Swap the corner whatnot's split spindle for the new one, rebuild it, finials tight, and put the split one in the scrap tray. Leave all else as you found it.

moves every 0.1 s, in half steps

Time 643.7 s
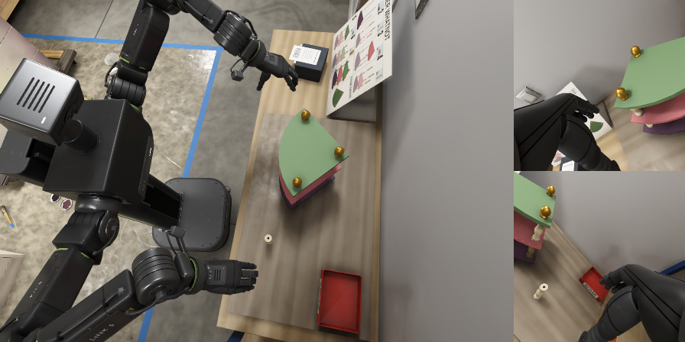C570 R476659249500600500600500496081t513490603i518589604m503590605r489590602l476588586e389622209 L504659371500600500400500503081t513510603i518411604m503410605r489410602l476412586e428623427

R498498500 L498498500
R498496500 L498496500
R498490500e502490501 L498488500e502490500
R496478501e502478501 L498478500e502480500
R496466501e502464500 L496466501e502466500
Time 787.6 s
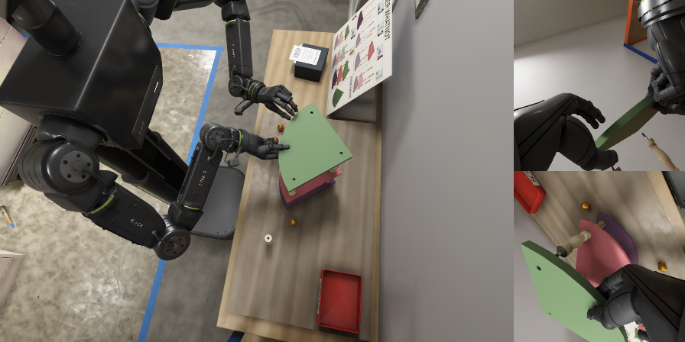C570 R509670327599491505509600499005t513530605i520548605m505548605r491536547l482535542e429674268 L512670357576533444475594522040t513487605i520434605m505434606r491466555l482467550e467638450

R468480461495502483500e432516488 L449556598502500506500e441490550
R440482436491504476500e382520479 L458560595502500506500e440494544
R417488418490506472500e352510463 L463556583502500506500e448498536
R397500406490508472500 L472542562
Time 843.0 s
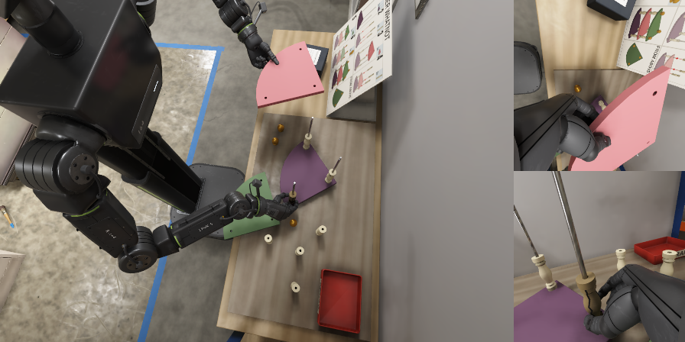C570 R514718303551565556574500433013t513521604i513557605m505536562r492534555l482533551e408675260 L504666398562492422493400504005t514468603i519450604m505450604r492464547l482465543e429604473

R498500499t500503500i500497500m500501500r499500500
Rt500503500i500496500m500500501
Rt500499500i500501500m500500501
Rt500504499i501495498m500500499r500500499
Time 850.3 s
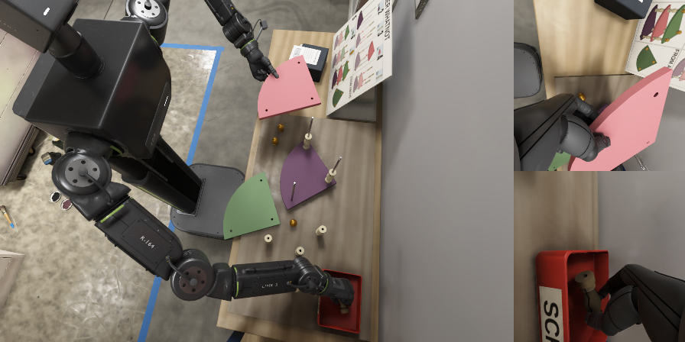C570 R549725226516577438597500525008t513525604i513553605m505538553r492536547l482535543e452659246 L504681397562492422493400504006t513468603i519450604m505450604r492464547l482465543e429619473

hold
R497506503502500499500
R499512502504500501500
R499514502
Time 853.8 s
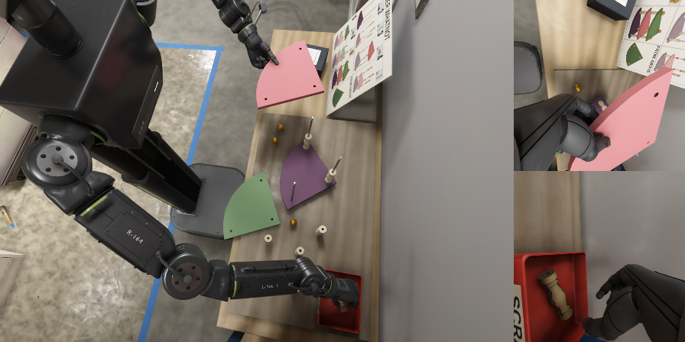C570 R549713226516578439597500525019t513517604i512562605m505536562r492534556l482533550e453645248 L504666398562492422493400504006t513468603i519450604m505450604r492464547l482465543e429604473

R449472518528510488500t499495500i500504500
R414452533548520478500
R385436543565526471500t500497500
R365422553578530468500
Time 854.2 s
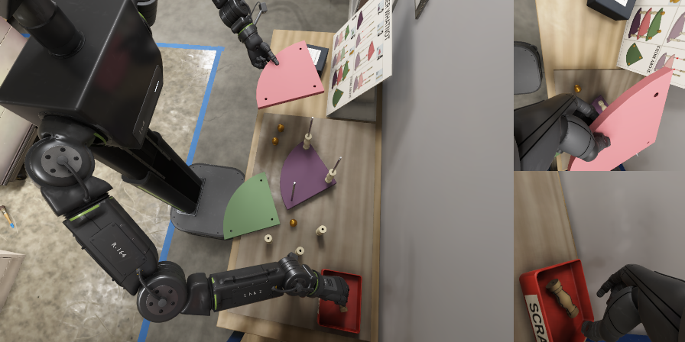C570 R539708231519587455598487515026t512513604i512565605m505537562r492534556l482533550e439645236 L504666398562492422493400504006t513468603i519450604m505450604r492464547l482465543e429604473

R356418555585530470500
R355422560590530473500e347450429
R359436560592530478500
R369474566595530484500
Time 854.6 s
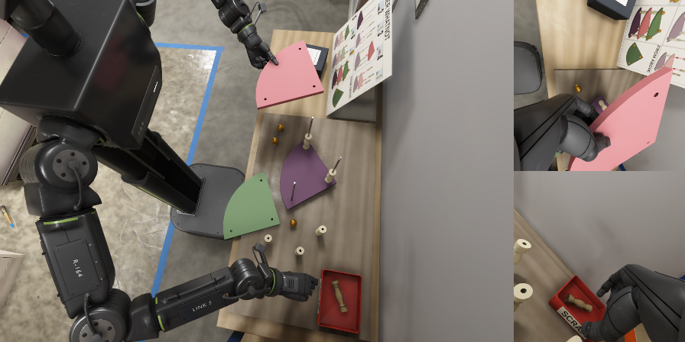C570 R517697241530595495595470488026t512513604i512566605m505537562r492534556l482533550e413639224 L504666397562492422493400504006t513468603i519450604m505450604r492464547l482465543e429604473

R380518567597528489500
R395566569598526495500
R404598566598526500500
R417608561587522500500
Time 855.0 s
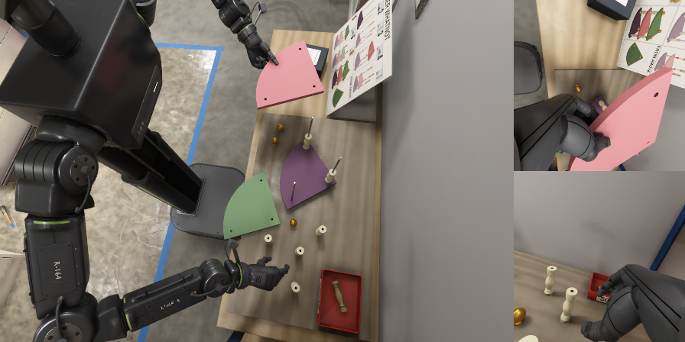C570 R500703254536585539590480460026t512513604i512566605m505537562r492534556l482533550e398641224 L504666397562492422493400504006t513468603i519450604m505450604r492464547l482465543e429604473

R429600551573520502500
R448576537554514501500
R464554527537510500500
R479530514521506500500 Lt507459469m499523484
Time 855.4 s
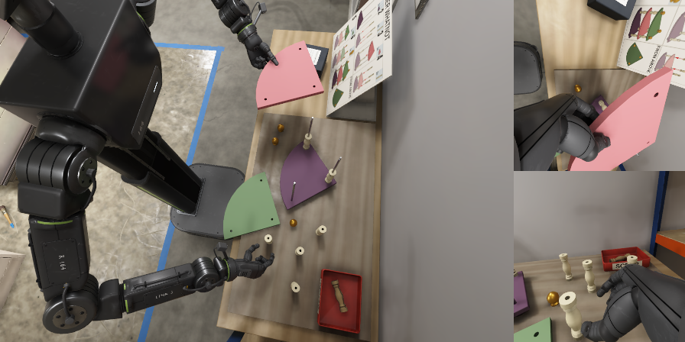C570 R491715261540569561586496448026t512513604i512566605m505537562r492534556l482533550e390651232 L504666397562492422493400504006t513468603i519450604m505450604r492464547l482465543e429604473

hold
hold
hold
R498500501
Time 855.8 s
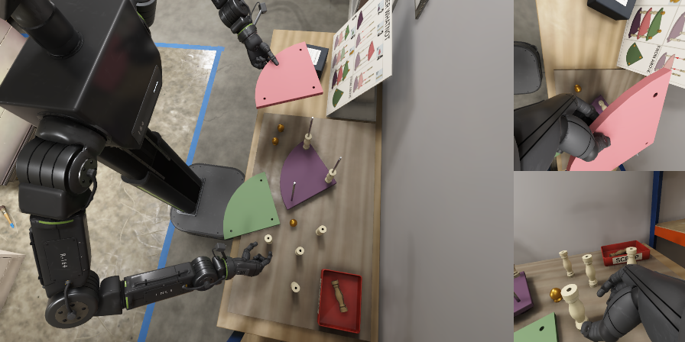C570 R490718262541565565585500447026t512513604i512566605m505537562r492534556l482533550e389653234 L504666397562492422493400504006t513468603i519450604m504450604r492464547l482465543e429604473

hold
R502504508t500501500i500499500
R511514518502500499500t501506500i501494500m500500499r500500499l500500499
R518524526t500503500i500498500m500500501l500500499
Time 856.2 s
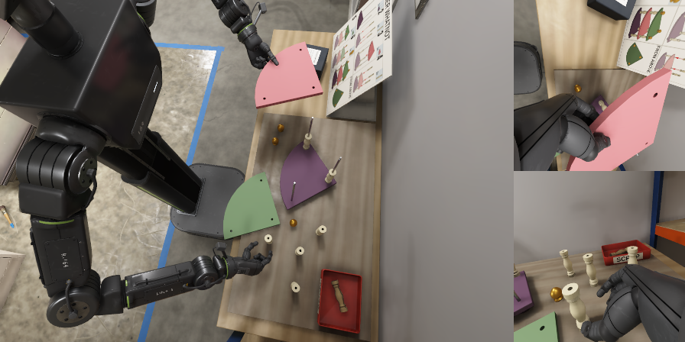C570 R490718263541565564585500447025t512513604i512565605m505537562r492534556l482533550e390654234 L504666397562492422493400504006t513468603i519450604m504450603r492464547l482465543e429604473

R519528532t500503500i500498500m499500500l500500499
R519528530t500507499i500494499m500500499r500500499
R514524527t500504500i500495500m499500500r500500501l500500501
R510518520m500500501r500500501
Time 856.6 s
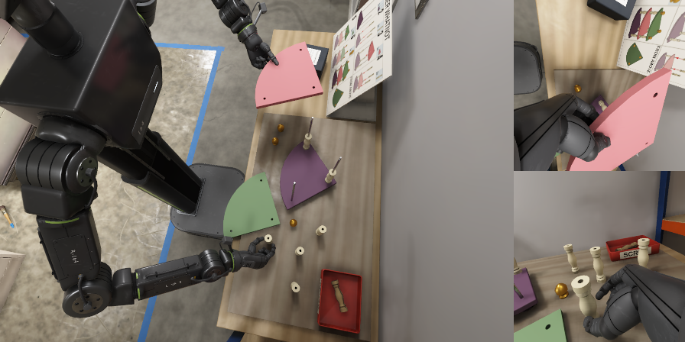C570 R494723268541564565585500447015t513520604i513559605m505536561r492534555l482533549e393659238 L504666397562492422493400504006t513468603i519450604m504450603r492464547l482465543e429604473

Rt500502501i500497501m500500501
Rt500501500i500498500
Rt500506499i501493498m500500499r500500498l500500499
Rt500503500i500495500m500501500r500500499l501500500
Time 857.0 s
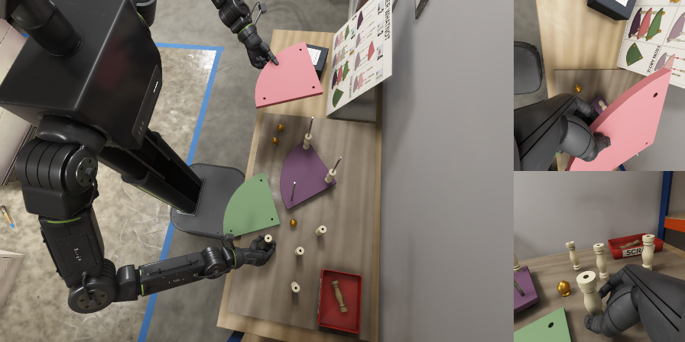C570 R494725270541564565585500447013t513521604i513557605m505536562r492534556l482533550e393660239 L504666398562492422493400504006t513468603i519450604m504450603r492464547l482465543e429604473

Rt500503500
Rt500501500i500501500m500500501r500500501
Rt500505499i500496498m500500499r500500499l500500499
Rt500510497i501492496m500500497r500500497l500500498
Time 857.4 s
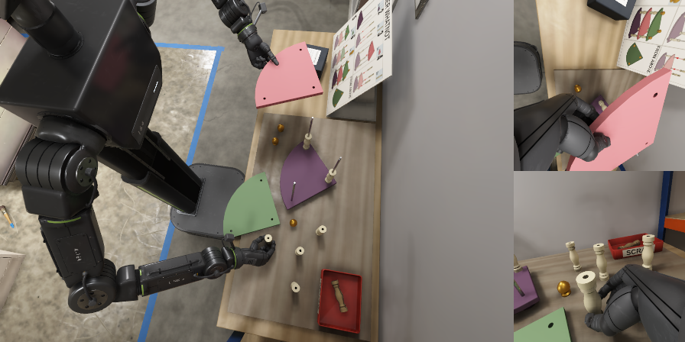C570 R494725270541564565585500447009t513524604i513554605m505537562r492534555l483533550e394660239 L504666397562492422493400504006t513468603i519450604m504450603r492464547l482465543e429604473

Ri501491497
Rt501511497i502490497m500500497l500500498
Rm500500497r500500498l501500498
Rr500500498
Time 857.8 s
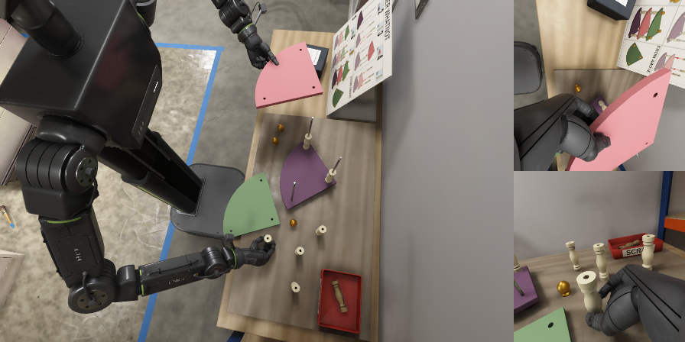C570 R494725270541564565585500447008t513525604i513553604m505537558r492534552l482533547e394660239 L504666397562492422493400504006t513468603i519450604m504450603r492464547l482465543e429604473

Rm500500497r500500498l500500498
hold
Rm500500498r500500498l500500498
R498496499m500500498r500500498
R498478499
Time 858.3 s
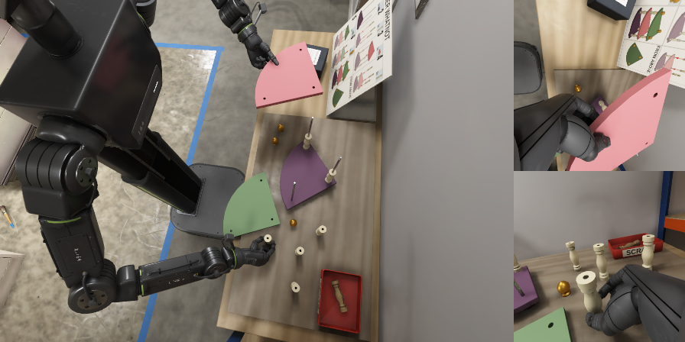C570 R494725270541564565585500447008t513525604i514553604m505537555r492533549l482533545e394660239 L504666397562492422493400504006t513468603i519450604m504450603r492464547l482465543e429604473

R498458499
R498440501m500501498r499501499l500501499
R499430504
R507416519500504500500
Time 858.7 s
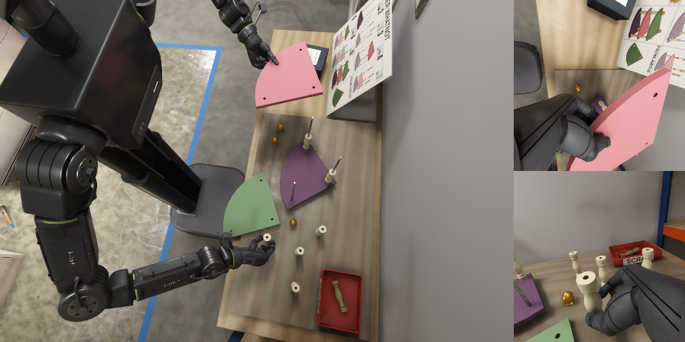C570 R494716270541564565584500446008t513525604i514553604m505538553r491534548l482534544e392657236 L504666397562492422493400504006t513468603i519450604m504450603r492464547l482465543e429604473

R516400541500506500500e498480484
R524378564500510500500e508492492
R529360579500512500500r500501499l500501499e522502498
R533348588502514501500e540516508
